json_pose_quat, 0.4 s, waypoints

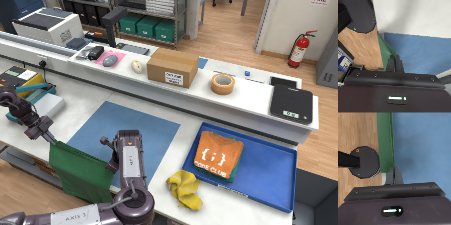R 508 -158 94, 0 47 -88, 100 1 0, 3. L 507 171 95, 0 -47 -88, 100 0 0, 3. Base. Camera 117 -604 975, 64 29 -72, 40 -92 -1
{"right": {"position": [0.508, -0.158, 0.094], "rotation": [0.173, -0.683, -0.689, -0.171], "gripper": 0.003}, "left": {"position": [0.507, 0.171, 0.095], "rotation": [0.170, 0.687, 0.686, -0.170], "gripper": 0.003}, "base": [0.000, 0.000, 0.000]}

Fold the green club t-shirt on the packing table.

{"right": {"position": [0.508, -0.159, 0.095], "rotation": [0.172, -0.684, -0.688, -0.171], "gripper": 0.004}, "left": {"position": [0.507, 0.172, 0.095], "rotation": [0.168, 0.687, 0.687, -0.169], "gripper": 0.005}}
